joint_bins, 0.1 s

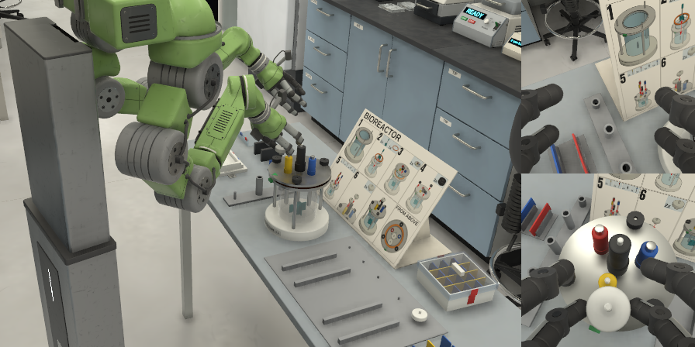R joints -33 -53 83 86 13 -91 137, 472 -17 270, 65 13 -75, 20 -98 0, 50, tips 19 -33 147, 18 33 147, -18 23 148, -18 -24 148. L joints 9 -11 70 55 59 -94 78, 650 158 286, 59 -42 -69, -58 -82 0, 70, tips 18 43 147, 18 -43 147, -18 -48 147, -18 47 147. Torso joints 786. Base. Camera -481 -1223 1033, 51 71 -49, 82 -57 3

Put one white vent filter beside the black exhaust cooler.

129 132 128 124 129 128 127 101 128 128 128 128 128 128 128 128 128 128 128 128 128 128 128 128 128 128 128 141 128 128 128 128 128 128 128 129 128 128 128 128 128 128 128 128
